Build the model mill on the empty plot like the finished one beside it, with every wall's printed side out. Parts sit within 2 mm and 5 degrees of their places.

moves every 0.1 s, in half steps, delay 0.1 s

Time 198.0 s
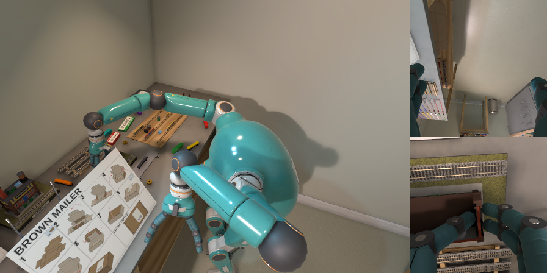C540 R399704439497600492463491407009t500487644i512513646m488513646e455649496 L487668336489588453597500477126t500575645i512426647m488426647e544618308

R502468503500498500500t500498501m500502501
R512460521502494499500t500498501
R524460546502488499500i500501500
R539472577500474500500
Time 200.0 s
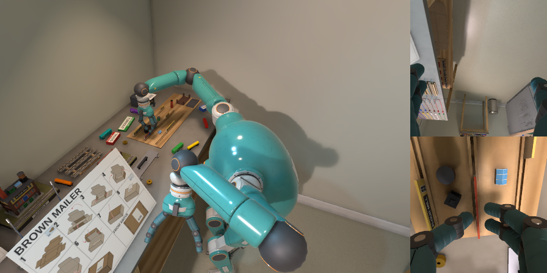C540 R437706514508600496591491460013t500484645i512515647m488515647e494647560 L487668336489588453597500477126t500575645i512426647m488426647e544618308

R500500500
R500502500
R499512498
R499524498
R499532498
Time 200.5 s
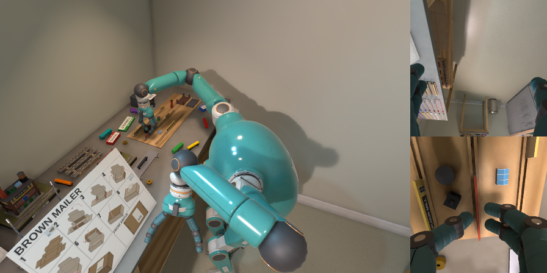C540 R437709514508600496591491460013t500484645i512515647m488515647e494647560 L487668336489588453597500477126t500575645i512426647m488426647e544618308

R500534500
R500522500
hold
hold
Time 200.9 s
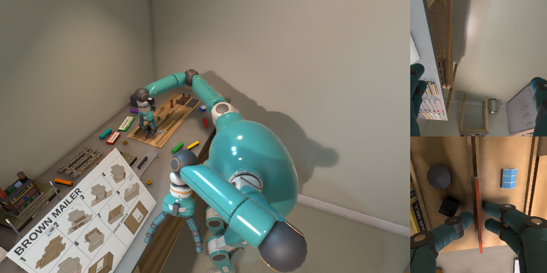C540 R437713514508600496591491460013t500484645i512515647m488515647e494649560 L487668336489588453597500477126t500575645i512426647m488426647e544618308

Rt500504500i500496500m500495500
Rt500505500i500495500m500494500
Rt500505500i500495500
Rt500505500i500495500m500494500
Rt500505500i500495500m500494500
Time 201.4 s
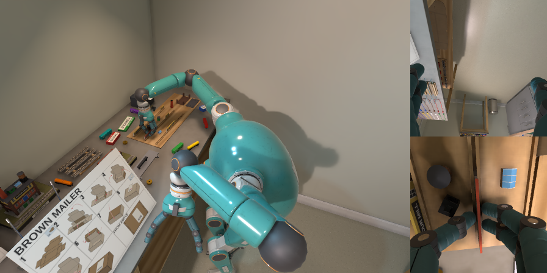C540 R437713514508600496591491460004t500489645i512510647m488510647e494649560 L487668336489588453597500477126t500575645i512426647m488426647e544618308

Rt500505500i500495500
Rt500505498i500496499m500495498
Rt500515492i500489494m500487493
Rt500524485i500482490m500480489
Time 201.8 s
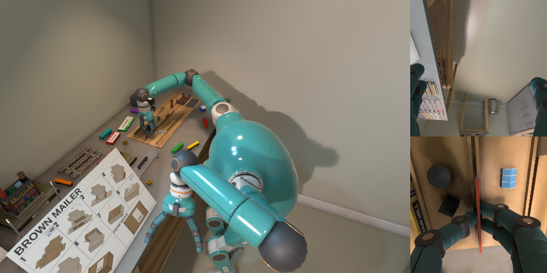C540 R437713514508600496591491460000t500492646i512507647m488507647e494649560 L487668336489588453597500477126t500575645i512426647m488426647e544618308

Rt500526483i500480489m500478488
Rt500526484i500479489m500477488
hold
hold
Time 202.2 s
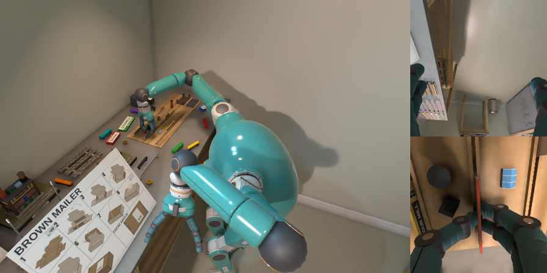C540 R437713514508600496591491460000t500493645i512507646m488507647e494649560 L487668336489588453597500477126t500575645i512426647m488426647e544618308

R500484500
R499464498
R493446483
R485438465
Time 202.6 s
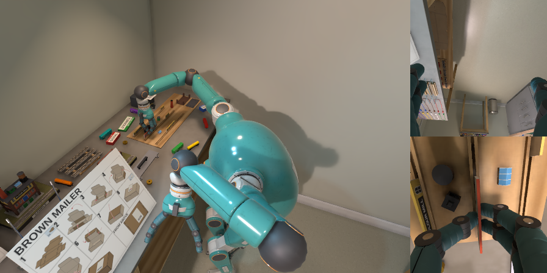C540 R436706513508600496591491460000t500493645i512507646m488507647e493647559 L487668336489588453597500477126t500575645i512426647m488426647e544618308

R468448431499498498500e445488460
R454462402
R449470389501498497500
R446474384499496498500
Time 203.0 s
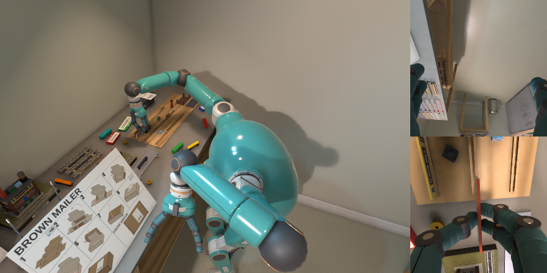C540 R428697494510599496592490461000t500493645i512507646m488507647e478646547 L487668336489588453597500477126t500575645i512426647m488426647e544618308

R446476384
R446480384500496500500
R448484387
R450490391500498500500e451490388
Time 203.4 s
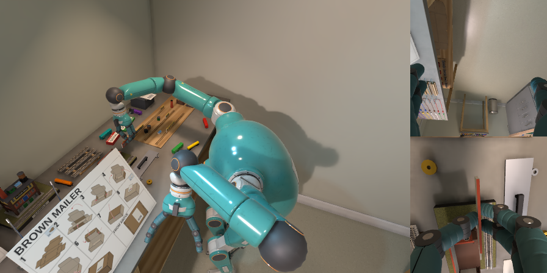C540 R417693469511599496593489464000t500493645i512507646m488507647e462646524 L487668336489587453597500477126t500575645i512426647m488426647e544618308

R457494403498498501500
R465500421498496501500
R474512446
R483520466
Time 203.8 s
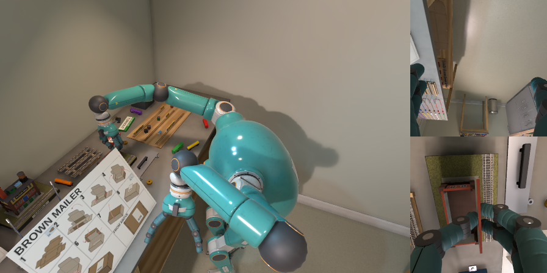C540 R409693451511599496593488466000t500493645i512507646m488507647e456645505 L487668335489588453597500477126t500575645i512426647m488426647e544618308

R492516486
R498506497
hold
hold
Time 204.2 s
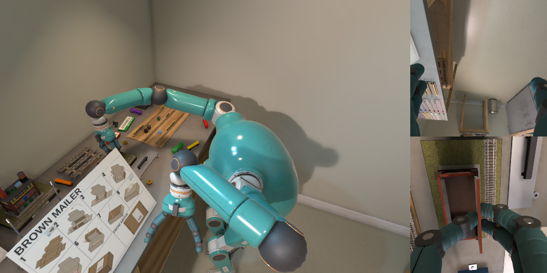C540 R408695449511599496593488466000t500493645i512507646m488507647e456647503 L487668336489588453597500477126t500575645i512426647m488426647e544618308

R500506500
R500514500
R500516500
R500514500
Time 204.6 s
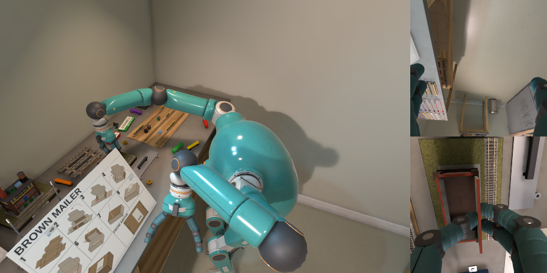C540 R408697449511599496593488466000t500493645i512507646m488507647e456648503 L487668336489588453597500477126t500575645i512426647m488426647e544618308

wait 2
R500500500
hold
R500502500
R500508500
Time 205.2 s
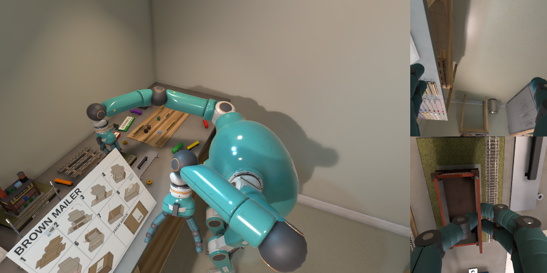C540 R408698449511599496593488466000t500493645i512507646m488507647e455648504 L487668336489588453597500477126t500575645i512426647m488426647e544618308

R498514501
R498522501
R500524500t500519489i500484492m500482491
R502518499t500507497i500494498m500494498
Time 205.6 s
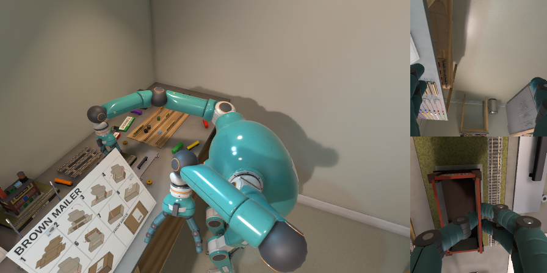C540 R408702449511599496593488466000t500493645i512507646m488507647e455650504 L487668336489588453597500477126t500575645i512426647m488426647e544618308

R500508500t500499500i500501500m500501500
Rt500498500i500502500m500502500
Rt500497500i500503500m500503500
Rt500497500i500504500m500504500
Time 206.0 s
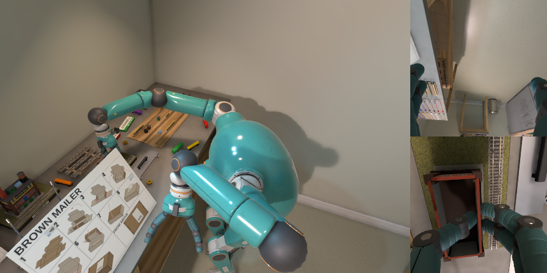C540 R408703449511599496593488466002t500490645i512509647m488509647e455651504 L487668336489588453597500477126t500575645i512426647m488426647e544618308

Rt500493500i500506500m500507500
Rt500495500m500505499
R500490500i500503500
R500474500
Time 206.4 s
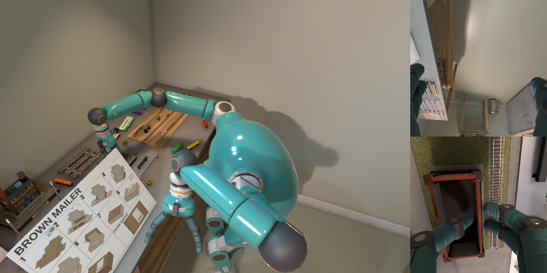C540 R408703449511599496593488466013t500484645i512515647m488514646e455651504 L487668336489588453597500477126t500575645i512426647m488426647e544618308

R500460500
R502454499
R502464499
R500484500
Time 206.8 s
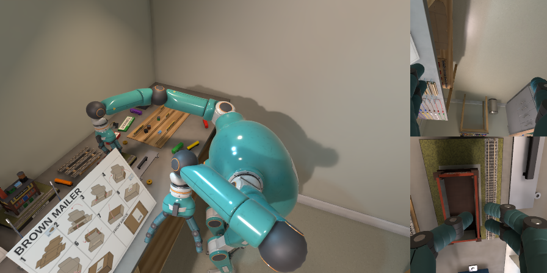C540 R408694449511599496593489466013t500484645i512515647m488515646e456646503 L487668336489588453597500477126t500575645i512426647m488426647e544618308

hold
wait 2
Rt500497501i500503501m500503501
Rt500483505i500517504m500517504
Rt500466505i500533504m500535505
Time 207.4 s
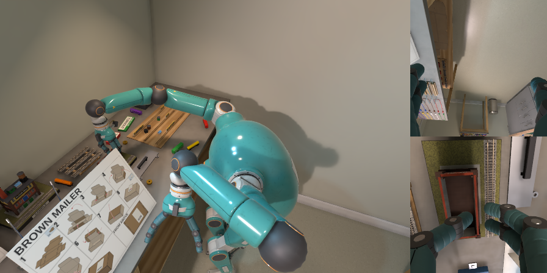C540 R408694449511599496593488466016t500483646i512516647m488516647e456646503 L487668336489588453597500477126t500575645i512426647m488426647e544618308

Rt500450500i500549500m500551500
Rt500457496i500540497
Ri500529495m500528495
Rt500487496i500515496
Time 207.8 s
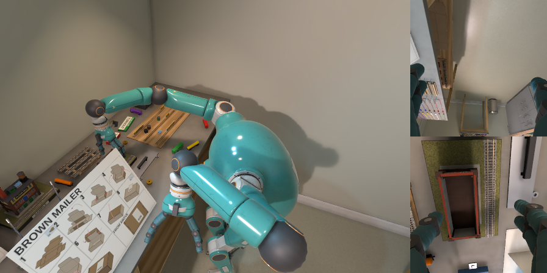C540 R408694449511599496593488466115t500433648i512564649m488565649e456646503 L487668336489588453597500477126t500575645i512426647m488426647e544618308

hold
hold
R501482502t500499500i500501500
R505468509t500505500i500495500m500496499
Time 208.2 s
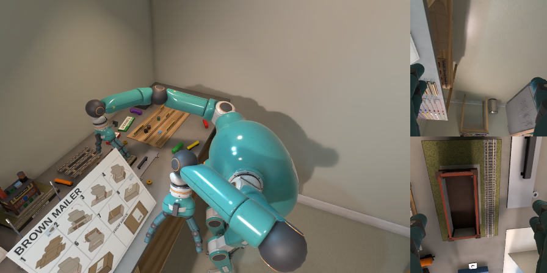C540 R408694449511599496593488466126t500425645i512574646m488574647e456646503 L487668336489588453597500477126t500575645i512426647m488426647e544618308

R516468537
R530480570t500505500i500495500m500496500
R542492600t500504500i500495500m500495500
R552502617t500508500i500495500m500495500
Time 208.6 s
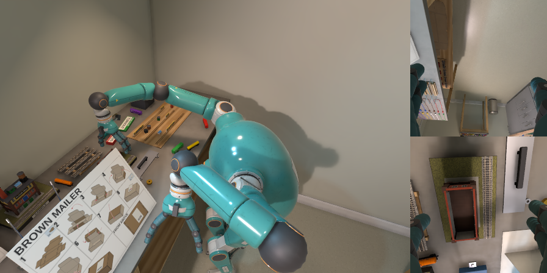C540 R412688459510599496593489466121t500430646i512568647m488569647e460643518 L486668335489588453597500477126t500575645i512426647m488426647e544618308

R554508621500500500500i500495500m500495500
R555508623501500502500t500506500i500492500m500493500
R555506623501502502500t500507500i500496500m500496500
R555506623501502502500t500507500i500492500m500492500
